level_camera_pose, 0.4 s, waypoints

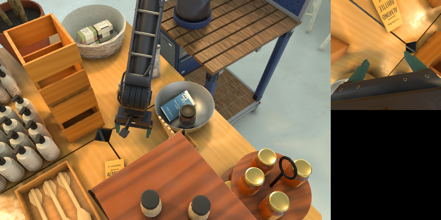R -117 871 502, -14 99 2, -98 -14 11, 98. Camera 1758, 0 82 57, 100 0 0
R471718376486599502402486511098

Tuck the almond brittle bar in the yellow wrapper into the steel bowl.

R451729356500600500402500482098
